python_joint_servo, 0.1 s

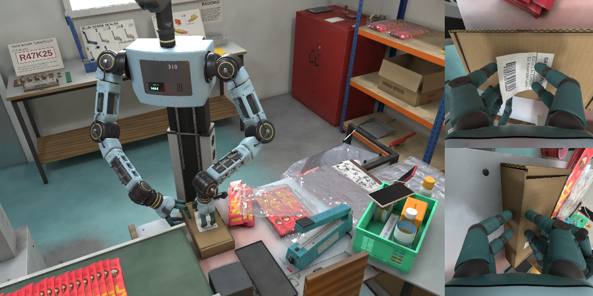R joints 29 9 -70 60 82 -53 -100, 339 86 52, -25 63 -73, -49 57 66, 20, tips 18 -18 131, 19 18 131, -19 17 131, -19 -18 131. L joints 12 32 -42 92 45 -86 -112, 345 173 72, -20 -13 -97, 82 53 -24, 55, tips 19 32 131, 19 -40 129, -19 -29 131, -19 31 130. Torso joints 802. Base. Camera 1362 506 1114, -81 -19 -56, -20 98 -5
right.servo_j([0.515, 0.166, -1.217, 1.046, 1.427, -0.921, -1.742])
right.gripper.move(0.020)
right.move_thumb(0.018, -0.018, 0.131)
right.move_index(0.019, 0.018, 0.131)
right.move_middle(-0.019, 0.017, 0.131)
right.move_ring(-0.019, -0.018, 0.131)
left.servo_j([0.207, 0.556, -0.729, 1.611, 0.780, -1.501, -1.958])
left.gripper.move(0.055)
left.move_thumb(0.019, 0.032, 0.131)
left.move_index(0.019, -0.040, 0.129)
left.move_middle(-0.019, -0.029, 0.131)
left.move_ring(-0.019, 0.031, 0.130)
torso.move(0.802)
base.move(0.000, 0.000, 0.000)

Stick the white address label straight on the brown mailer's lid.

right.servo_j([0.514, 0.166, -1.220, 1.046, 1.422, -0.917, -1.742])
right.gripper.move(0.004)
right.move_index(0.019, 0.011, 0.129)
right.move_middle(-0.019, 0.018, 0.131)
left.servo_j([0.189, 0.571, -0.738, 1.671, 0.745, -1.505, -1.914])
left.gripper.move(0.026)
left.move_thumb(0.019, 0.016, 0.127)
left.move_index(0.019, -0.016, 0.126)
left.move_middle(-0.019, -0.010, 0.125)
left.move_ring(-0.019, 0.009, 0.125)
